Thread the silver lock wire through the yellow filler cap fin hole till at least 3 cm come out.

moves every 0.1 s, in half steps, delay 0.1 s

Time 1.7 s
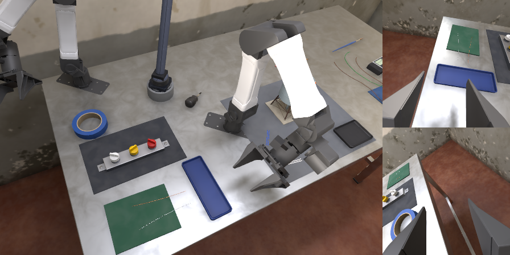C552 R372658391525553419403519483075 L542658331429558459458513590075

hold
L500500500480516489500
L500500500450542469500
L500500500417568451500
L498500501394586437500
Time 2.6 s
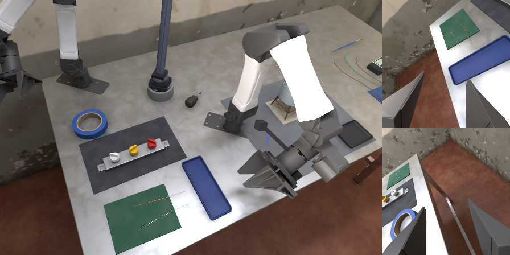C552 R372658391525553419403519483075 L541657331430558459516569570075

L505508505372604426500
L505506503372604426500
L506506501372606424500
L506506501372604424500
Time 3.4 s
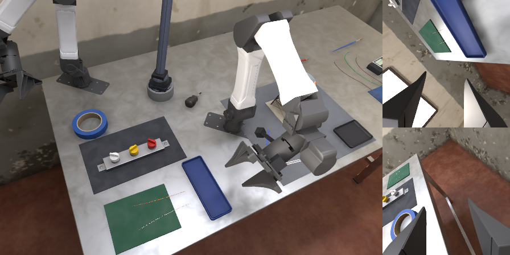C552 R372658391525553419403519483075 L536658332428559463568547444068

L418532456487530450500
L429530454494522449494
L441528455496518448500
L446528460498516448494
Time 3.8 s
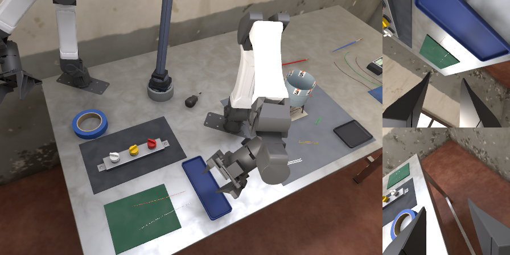C552 R372658391525553419403519483075 L520662328435571474561529426055

L453530466498518448500
L459532472500518447495
L466538478500520447500
L471542483502520447500
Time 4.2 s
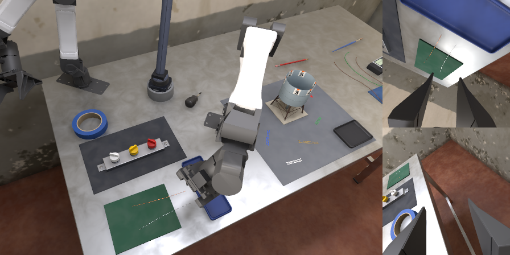C552 R372658391525553419403519483075 L510666323449584481555515418044

L479550487502520449500
L486554490501520453500
L494554492501516461500
L502552492499512471500
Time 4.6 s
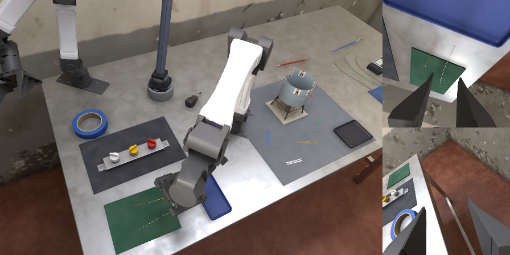C552 R372658391525553419403519483075 L503673321466593487548505413044

L506542493
hold
hold
L502506490497502497500
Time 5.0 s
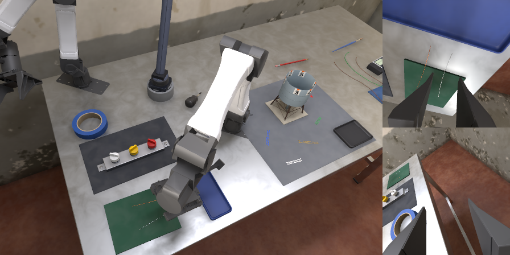C552 R372658391525553419403519483075 L504679321474596489545502411044

hold
hold
L499502494497502497482
L489508487492506498500
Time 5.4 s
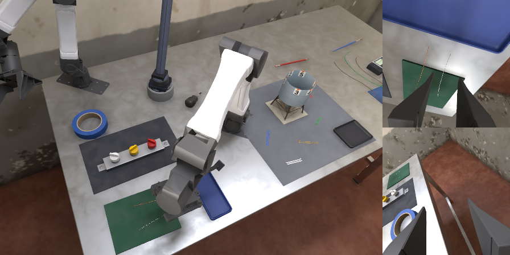C552 R372658391525553419403519483075 L504679321475596488545501411042

L480518481486510497479
L474524481486510497500
L475528486488510497500
L480524487
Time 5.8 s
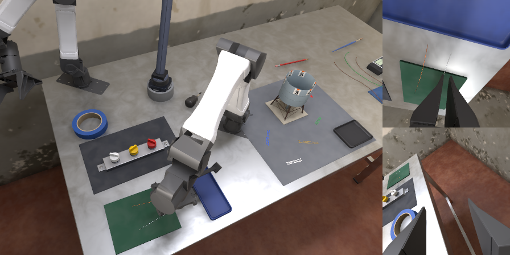C552 R372658391525553419403519483075 L501682320475596486542498409011

L485520486494504499500
L489516487
L491514487
L490512489499502498500
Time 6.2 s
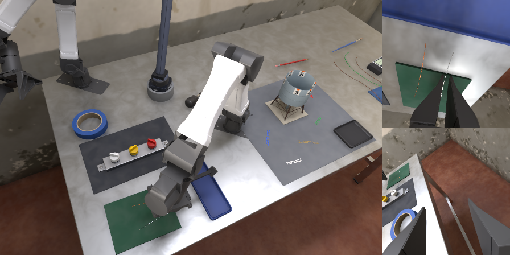C552 R372658391525553419403519483075 L499685319476596485540496409011

L490510489
L494508492
hold
hold
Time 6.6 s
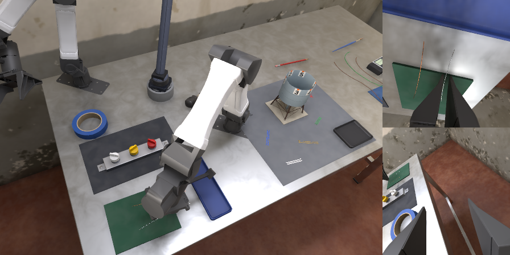C552 R372658391525553419403519483075 L498686319476596486540496408011

L502498499500500498500
L503496503502500499500
L505500503
L507506506505500497500
L507512506
L505514505
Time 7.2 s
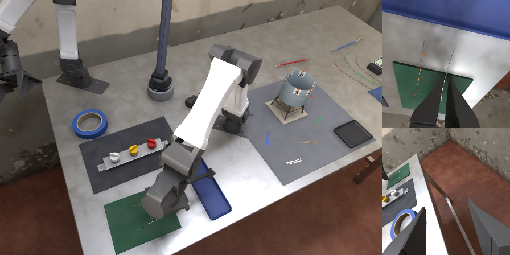C552 R372658391525553419403519483075 L498686319476596486540497408011

L503512503
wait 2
L505502503500500500500
L507494504
L509496506500498500500
L507502506
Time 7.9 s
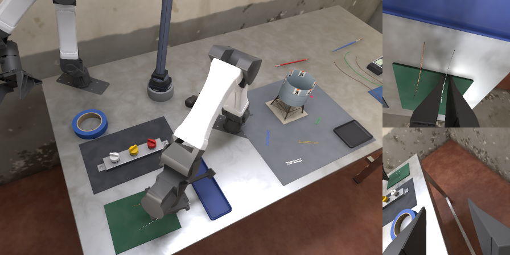C552 R372658391525553419403519483075 L498686319476596486540497408011

L503506505502500499500
L498508501
L496508501
hold
hold
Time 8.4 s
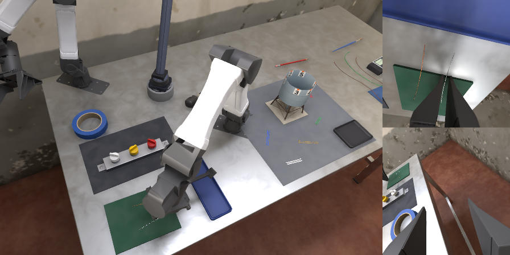C552 R372658391525553419403519483075 L498686320477596487540497408011

L500504500500500500503
L502502500500500500489
hold
hold
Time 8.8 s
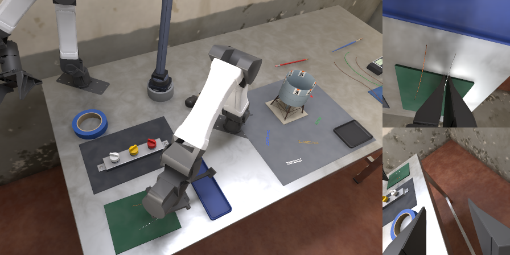C552 R372658391525553419403519483075 L498686320476596488540498408000

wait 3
L503498497
L503488497
L503474497
L501460496
L502452500
L503462503
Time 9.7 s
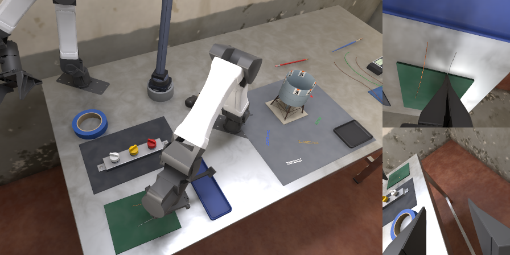C552 R372658391525553419403519483075 L498684319476596487540498408000

L506476508
hold
hold
hold
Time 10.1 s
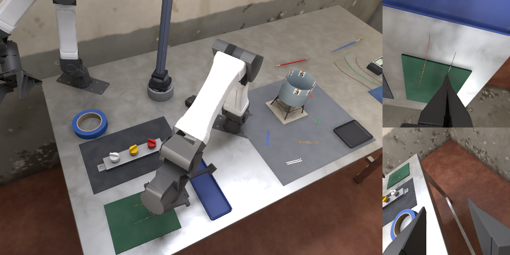C552 R372658391525553419403519483075 L498680319476596487540498408000

hold
L493478513495510497500
L479462528489520495500
L463450551483532492500
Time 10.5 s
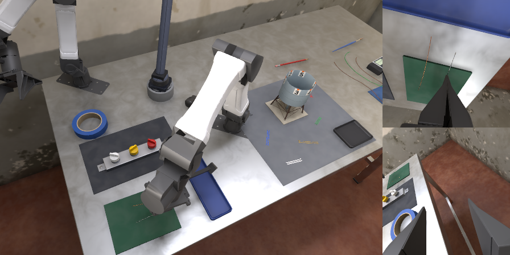C552 R372658391525553419403519483075 L498679320476596487539498408000

L455452567480540489500
L448462578478544489500
L444470581476546488500
L439476584474546490500
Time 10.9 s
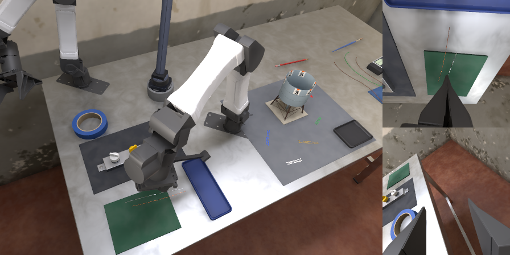C552 R372658391525553419403519483075 L490672329475595483523489403000

L437476582471546493500
L436478577468546496500
L435478573467544498500
L432482570467544500500
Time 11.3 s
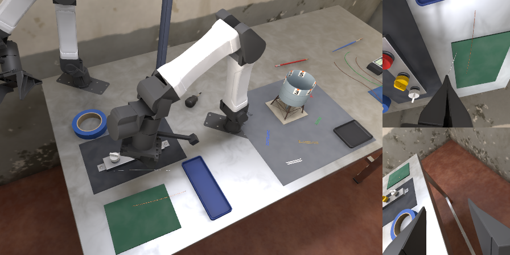C552 R372658391525553419403519483075 L480669344474594480497478402000

L427484571468544505500
L426490569468546507500
L426494569469546509500
L424494566469546511500
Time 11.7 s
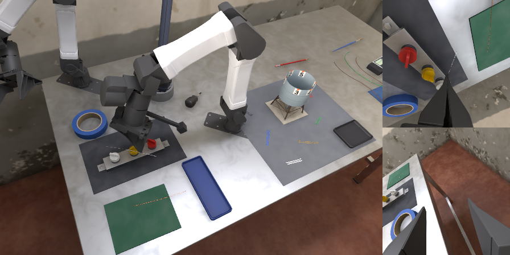C552 R372658391525553419403519483075 L470667358468591475475466409000

L424494566470546513500
L428494559470544515500
L433498550472542516500
L442504537475538517500
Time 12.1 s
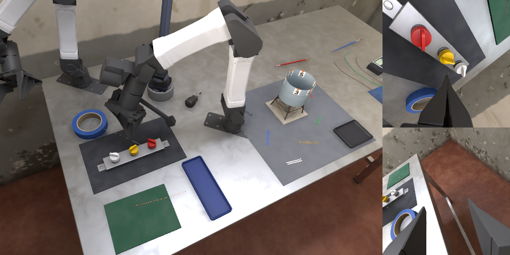C552 R372658391525553419403519483075 L460668370458587473456455422000

L450508527478534515500
L466514514
L478516505
L484510496492508508500
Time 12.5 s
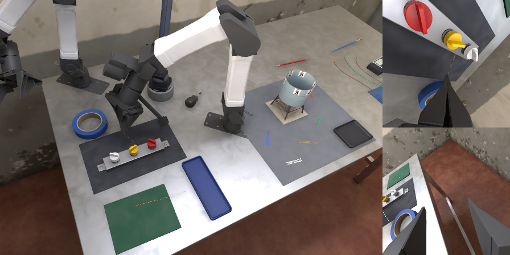C552 R372658391525553419403519483075 L455671377450582474446446435000

L489504493
hold
hold
hold
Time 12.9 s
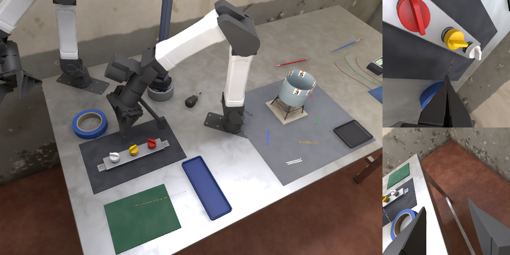C552 R372658391525553419403519483075 L454673377447581474445444438000

hold
hold
L498502493
L496504491
L497506489
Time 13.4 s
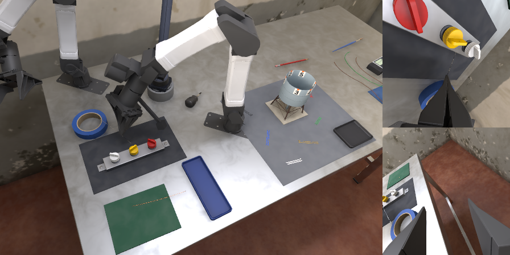C552 R372658391525553419403519483075 L453672376446580474446443438000

L495506486
L497504489
L496504491
hold
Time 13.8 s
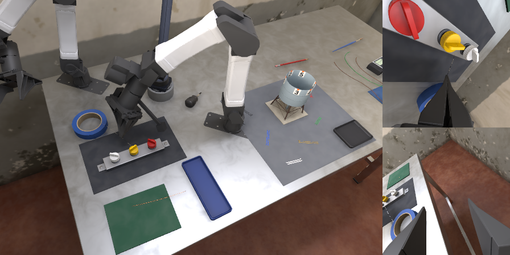C552 R372658391525553419403519483075 L453673375447580473446443438000

L497502497
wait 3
L500502502
L501502504
hold
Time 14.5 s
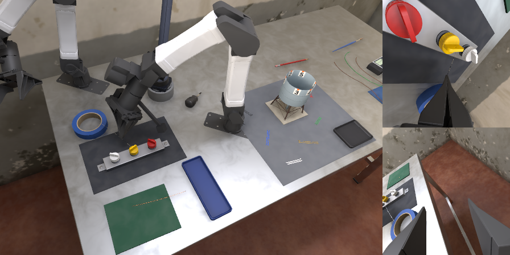C552 R372658391525553419403519483075 L453674374446580472446443439000

hold
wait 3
L500496502
L501496502
hold
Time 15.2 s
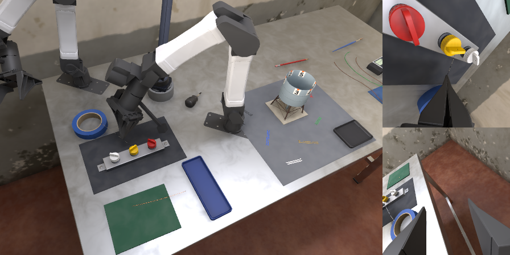C552 R372658391525553419403519483075 L454674375447580473445443439000

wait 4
L497496497
L497494495
hold
L497494497
L497496497
L499496498
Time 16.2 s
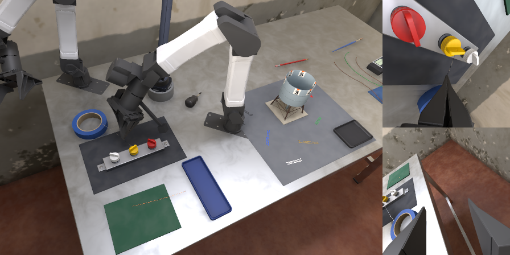C552 R372658391525553419403519483075 L454674374447580472446443439000

hold
hold
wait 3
L500498498
L506498493
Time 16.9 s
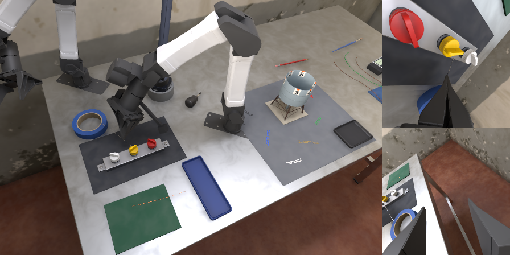C552 R372658391525553419403519483075 L454674373447580472446442439000

L511498488
L514498485
L514498485
L514496485
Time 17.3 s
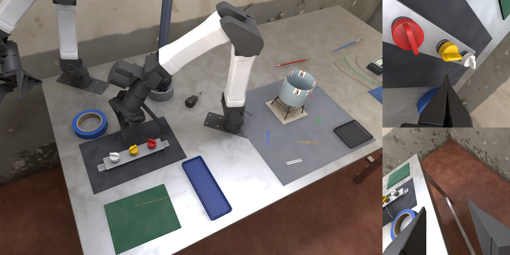C552 R372658391525553419403519483075 L456674372447580472446443438000

L513496487
L511498488
L506498493
hold
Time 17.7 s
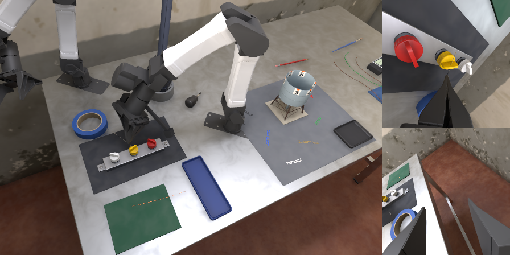C552 R372658391525553419403519483075 L459674369447580472446443438000

hold
hold
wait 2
L499498496
L504498493
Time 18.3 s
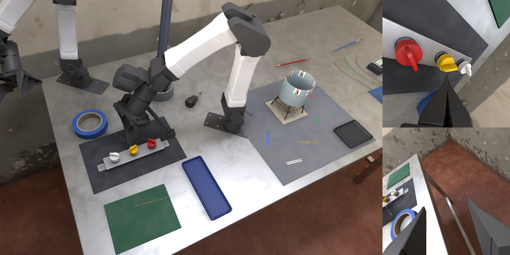C552 R372658391525553419403519483075 L460674369447580472446443439000

L507498489
L509496490
hold
hold
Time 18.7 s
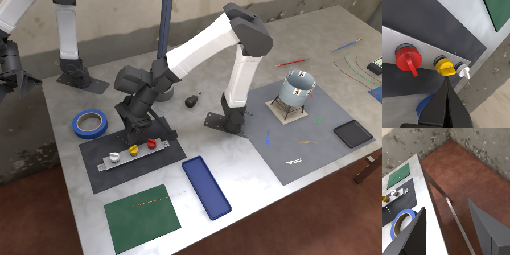C552 R372658391525553419403519483075 L462674367447580472446443438000

L498498500
hold
hold
L496498501500502502514
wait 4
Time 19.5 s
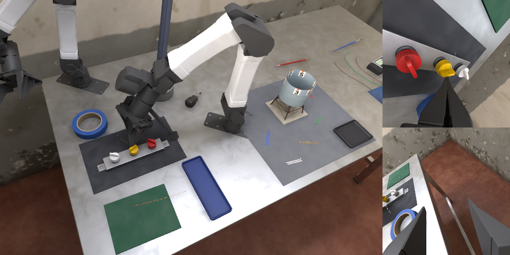C552 R372658391525553419403519483075 L462674367447580472446443439000

hold
hold
hold
hold
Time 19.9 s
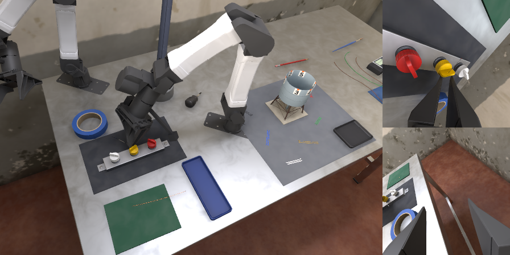C552 R372658391525553419403519483075 L462674367447580472446443439014

hold
L502490500
L505478503500502502508
L517458508
L528442513500502500523
L540424520
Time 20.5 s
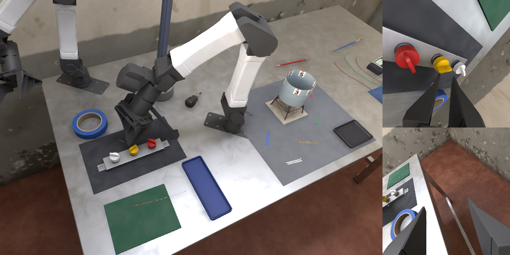C552 R372658391525553419403519483075 L462670367445578472447441439033

L552416523501500494516
L556426522
L555446517
L549472512
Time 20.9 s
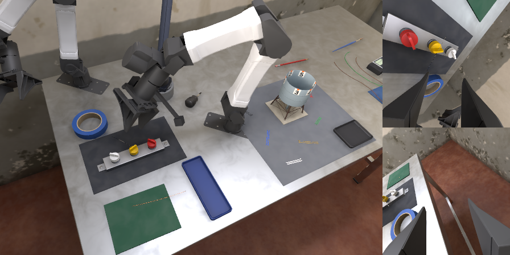C552 R372658391525553419403519483075 L466656370441576473448439440059

hold
hold
hold
hold
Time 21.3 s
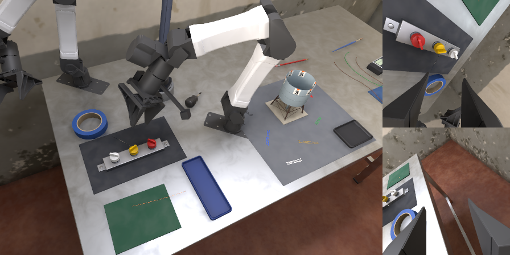C552 R372658391525553419403519483075 L470653372445579474446442440059

hold
hold
hold
hold
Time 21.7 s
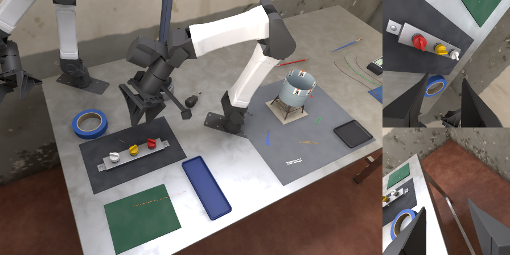C552 R372658391525553419403519483075 L471654372446580474445442439059

hold
hold
hold
hold
